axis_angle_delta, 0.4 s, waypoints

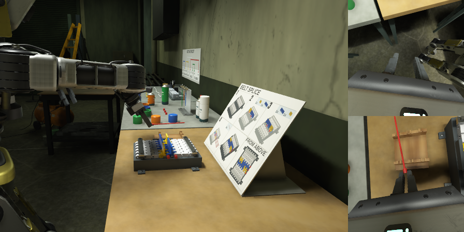R 557 -8 915, 49 -21 -85, -40 -91 0, 9. L 315 281 994, 23 -40 -88, -87 -50 0, 41. Base. Camera -40 -901 1217, 62 75 -24, 77 -63 2

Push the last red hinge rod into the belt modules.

right position: -5.8 -7.8 1.4; rotation: 0.01 0.02 1.00 15.5; gripper: 0.0
left position: 0.0 0.0 0.0; rotation: 0.56 0.83 -0.02 0.2
base: 0.0 0.0 0.0
